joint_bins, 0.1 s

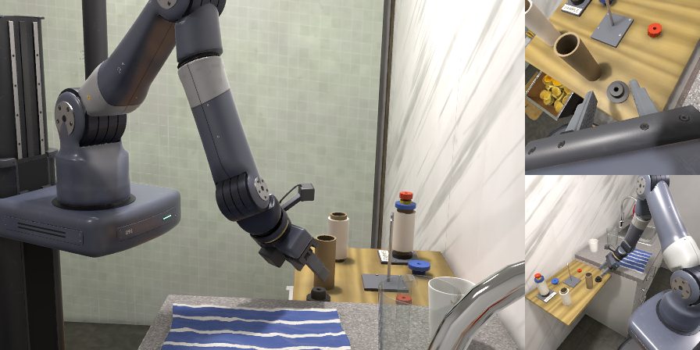R joints 13 57 98 74 46 37, 515 58 69, 26 65 -71, 92 -38 -1, 52. Torso joints 514. Base. Camera 942 -937 476, -46 86 -21, 88 47 1

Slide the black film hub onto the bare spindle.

128 129 128 129 128 127 120 128 128 128 128
